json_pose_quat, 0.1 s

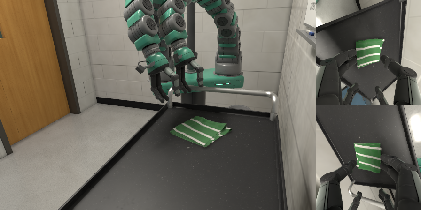R 679 -261 986, 38 30 -87, -71 -51 -49, 55, tips 0 -37 146, 12 35 147, -12 35 147. L 607 -160 985, 42 23 -88, 71 51 48, 55, tips 0 37 145, 12 -35 147, -12 -36 147. Camera 1386 -367 1252, -92 8 -39, 11 99 -6
{"right": {"position": [0.679, -0.261, 0.986], "rotation": [0.228, -0.862, 0.441, -0.106], "gripper": 0.055, "thumb": [0.000, -0.037, 0.146], "index": [0.012, 0.035, 0.147], "middle": [-0.012, 0.035, 0.147]}, "left": {"position": [0.607, -0.160, 0.985], "rotation": [0.136, 0.449, 0.858, 0.207], "gripper": 0.055, "thumb": [0.000, 0.037, 0.145], "index": [0.012, -0.035, 0.147], "middle": [-0.012, -0.036, 0.147]}}

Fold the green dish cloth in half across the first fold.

{"right": {"position": [0.684, -0.268, 1.010], "rotation": [0.180, -0.872, 0.448, -0.075], "thumb": [0.000, -0.038, 0.145], "index": [0.012, 0.036, 0.146]}, "left": {"position": [0.601, -0.153, 1.010], "rotation": [0.110, 0.454, 0.870, 0.160], "gripper": 0.056, "index": [0.012, -0.036, 0.147]}}
